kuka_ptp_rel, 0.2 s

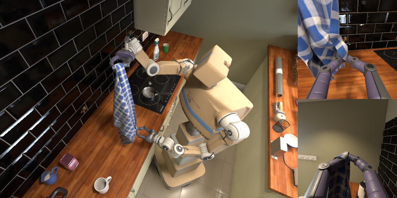R joints 99 -3 12 57 -70 -35 141, 559 -48 1716, 58 80 17, 81 -59 0, 0, tips 0 -4 145, 0 7 148. L joints 10 -4 -16 96 -35 -20 99, 484 -38 1147, 64 -76 -10, -77 -64 0, 0, tips 0 4 145, 0 -7 147. Torso joints 690. Camera 625 515 2165, -24 -60 -77, -94 34 3

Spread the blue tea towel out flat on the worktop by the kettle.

; hold
